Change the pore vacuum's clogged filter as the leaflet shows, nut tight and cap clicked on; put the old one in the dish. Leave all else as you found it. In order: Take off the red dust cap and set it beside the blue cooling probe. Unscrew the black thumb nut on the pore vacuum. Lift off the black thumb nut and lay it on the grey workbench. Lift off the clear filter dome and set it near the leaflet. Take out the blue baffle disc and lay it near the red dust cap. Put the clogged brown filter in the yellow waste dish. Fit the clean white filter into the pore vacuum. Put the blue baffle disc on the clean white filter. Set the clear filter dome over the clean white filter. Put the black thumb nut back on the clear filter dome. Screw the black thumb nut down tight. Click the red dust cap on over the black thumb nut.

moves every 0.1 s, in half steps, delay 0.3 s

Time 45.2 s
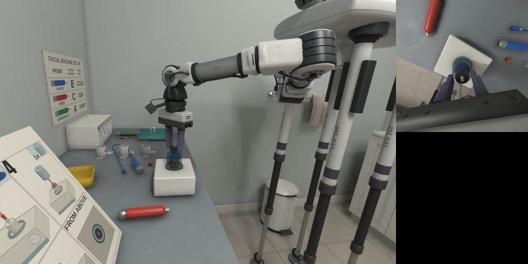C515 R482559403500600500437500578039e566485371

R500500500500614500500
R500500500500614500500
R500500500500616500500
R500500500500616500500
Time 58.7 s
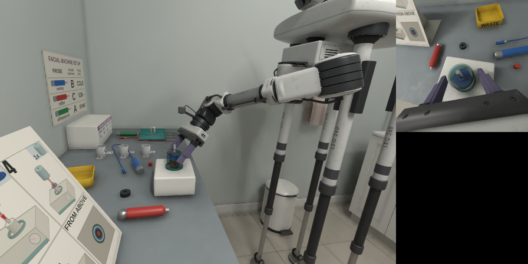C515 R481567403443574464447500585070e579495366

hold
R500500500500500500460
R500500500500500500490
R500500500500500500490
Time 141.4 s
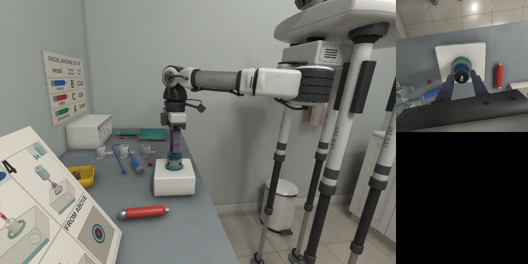C515 R482560403500600500550500413039e566501369

R500500500499384498500e500500500
R500500500500386500500
R500500500500386500500
R501498502500384500500
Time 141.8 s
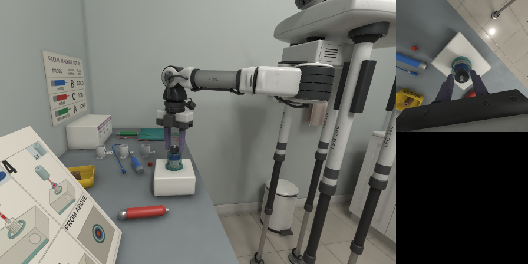C515 R482560403501600500598499482039e566500369

R501498502500384500500
R500500500499386498500
R499502498499386498500e500496500
R500500500498384501500
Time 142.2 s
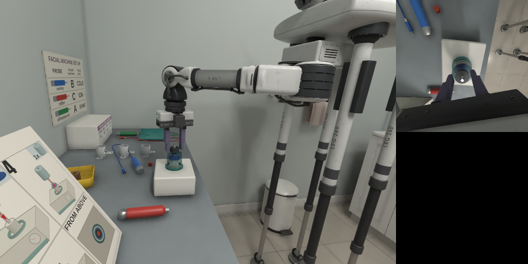C515 R482560403500600500577500564039e566499369

R500500500498384501500
R500500500500386500500
R500500500500386500500
R500500500500384500500
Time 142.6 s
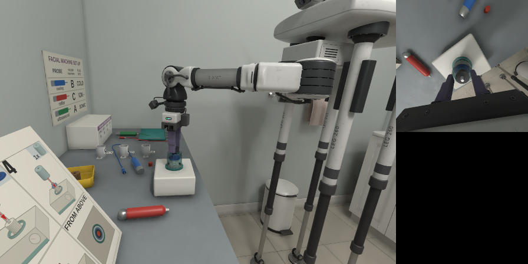C515 R482560403500600500500500600039e566497369

R500500500499384498500e498496501
R500500500499386498500
R500500500500386500500
R500500500500384500500
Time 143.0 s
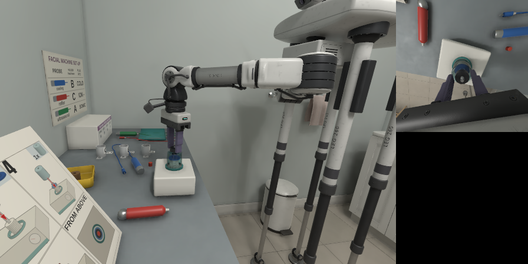C515 R482560403500600500423500564039e566495369

R500500500500384500500
R500500500499394498500
R500500500499434498500
R500500500500476500500
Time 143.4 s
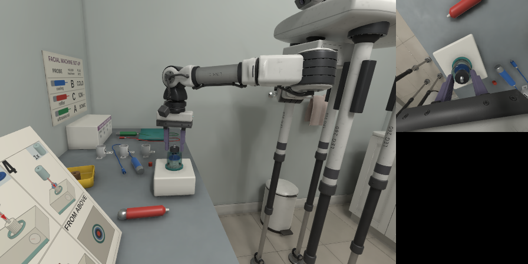C515 R482560403500600500402500483039e566492370

hold
hold
R500498500500502500461
hold
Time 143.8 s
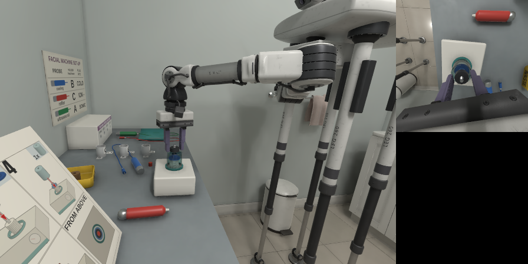C515 R482560403500600500411500454039e566490370

R500500500
hold
hold
hold
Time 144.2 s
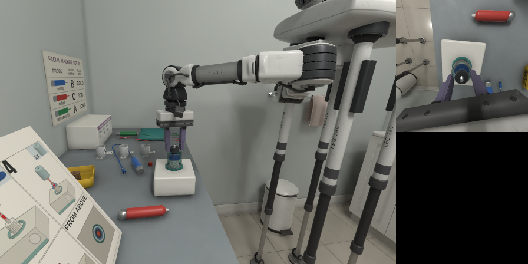C515 R482560403500600500411500455037e566490370

R498500501500508500500
R498500501500548500500
R498500501501592502500
R500500500501612502500
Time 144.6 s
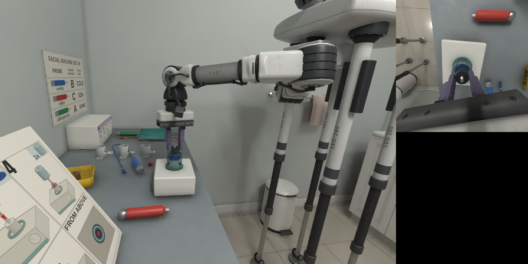C515 R482560403500600500410500457030e566490370

R500500500501614502500
R500500500501614502500
R500500500501616502500e501520497
R500500500503616501500
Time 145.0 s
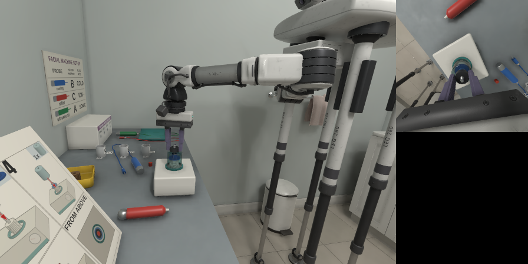C515 R482560403500600500405500532030e566493370

R500500500503614501500
R502500499501614502500
R502500499503616501500
R502500499503616501500
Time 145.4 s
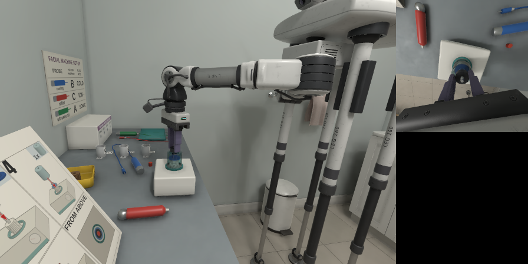C515 R482560403500600500463500593030e566496369

R502500499503614501500
R502500499502614499500
R501500497502616499500
R501500497502616499500
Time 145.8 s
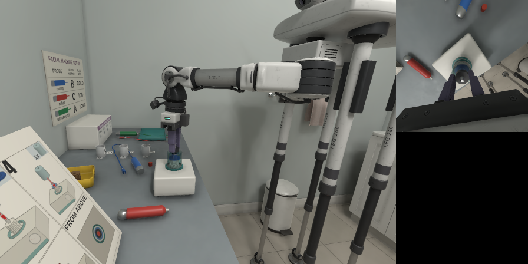C515 R482560403500600500548500588030e566498369

R501500497502614499500
R501500497502614499500
R499500496500616500500
R499500496500616500500
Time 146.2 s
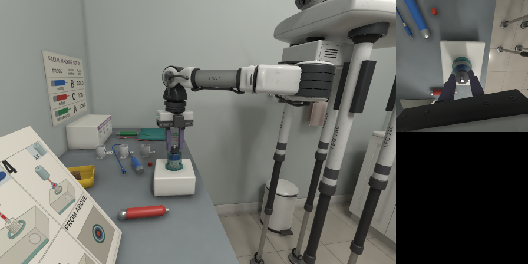C515 R482560403500600500598500520030e566500369

R499500496500614500500
R499500496500614500500
R498500497500614500500e502510499
R498500497500614500500
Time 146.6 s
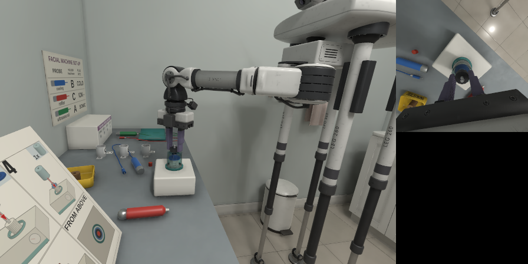C515 R482560403500600500578500438030e566501369

R498500497501608502500
R498500497501568502500
hold
hold
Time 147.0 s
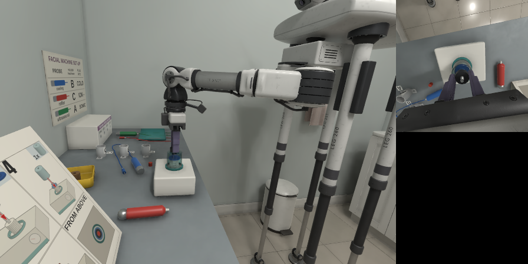C515 R482560403500600499505499400030e566502369

hold
R500500500500500500500
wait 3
R500500500500500500510
R500500500500500500509
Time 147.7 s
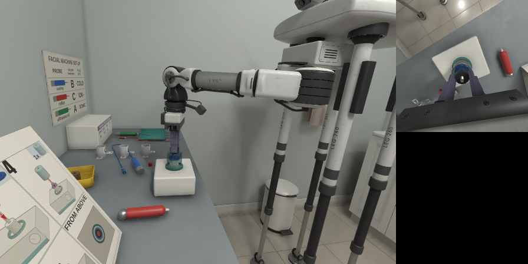C515 R482560403500600499494499400030e566502369

hold
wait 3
R500500500500480500500
R499500498500436500500
R499500498500400500500
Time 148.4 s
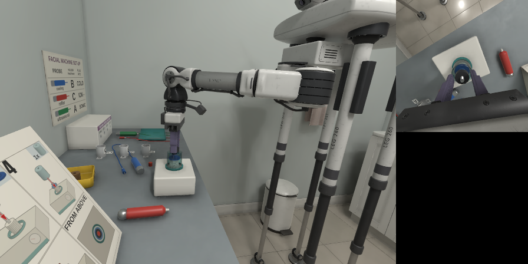C515 R482560403500600499494499400039e566502369

R497500499500388500500
R500500500500386500500
R500500500500384500500
R500500500500384500500e500500500
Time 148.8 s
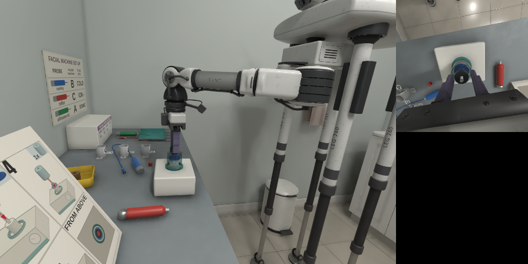C515 R482560403500600500546500411039e566501369

R500500500500386500500
R500500500500386500500
R500500500499384498500
R500500500500384500500
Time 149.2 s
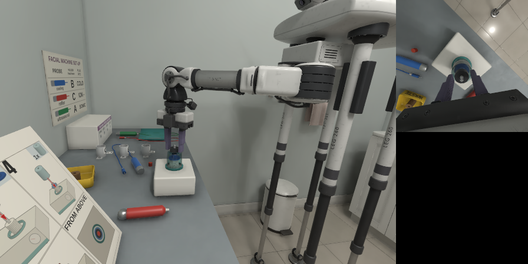C515 R482560403500600500598500478039e566500369

R500500500500386500500
R500500500500386500500
R500500500500384500500e498496501
R500500500499384498500
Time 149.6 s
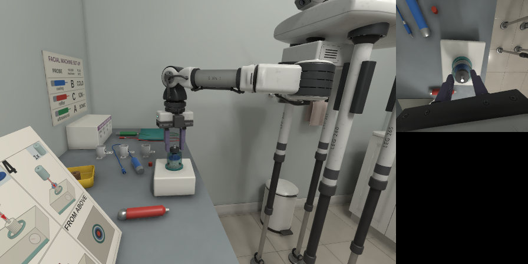C515 R482560403500600500586500552039e566498369

R500500500499386498500
R500498500500386500500
R500500500500384500500
R500500500499384498500
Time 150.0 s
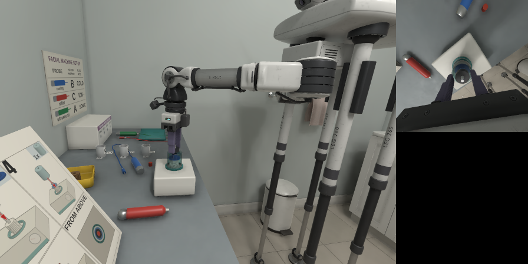C515 R482560403501600500505500600039e566496369

R498500501497386499500e501488502
R500500500498386501500
R500500500500384500500
R500500500500384500500
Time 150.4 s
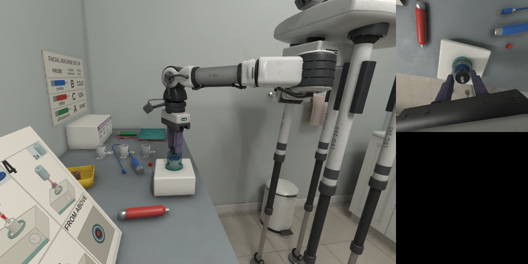C515 R482560403500600500426500568039e566493370

R500500500499386498500e501488502
R501500502499404498500
R500500500500448500500
R500500500500484500500
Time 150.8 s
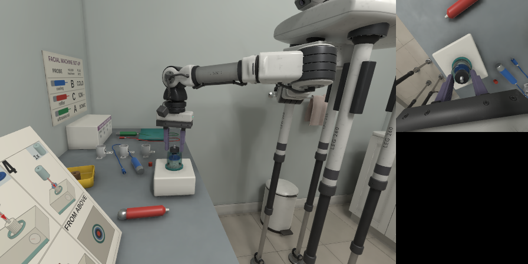C515 R482560403499600500401499487039e566490370

hold
hold
R500500500500502500461
hold
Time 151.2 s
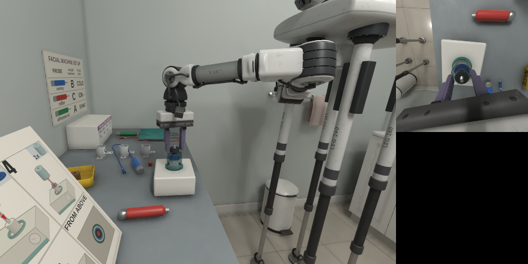C515 R482560403500600500411500454039e566489370

hold
hold
hold
hold
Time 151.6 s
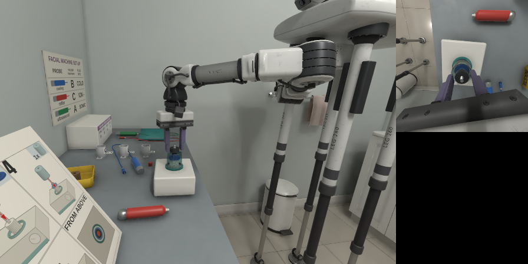C515 R482560403500600500411500455039e566489370

R500500500500518500500
R500500500501562502500
R500500500501598502500
R500500500501612502500
